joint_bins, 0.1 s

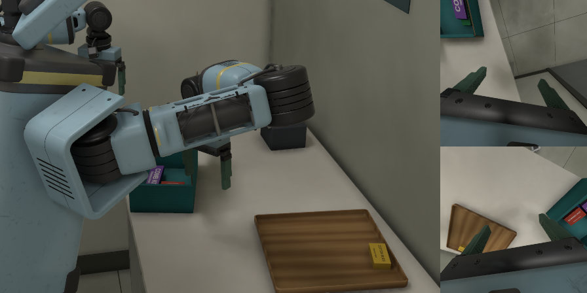R joints 124 39 -114 119 92 -75 79, 406 -174 177, 2 -5 -100, 2 100 -5, 103. L joints 104 49 -83 79 87 -94 54, 560 358 211, 0 1 -100, -42 91 1, 110. Torso joints 472. Base. Camera -653 -1102 937, 69 58 -44, 65 -76 1

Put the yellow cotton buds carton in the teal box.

129 143 126 124 128 131 117 238 128 128 128 128 128 128 128 255 128 128 128 128
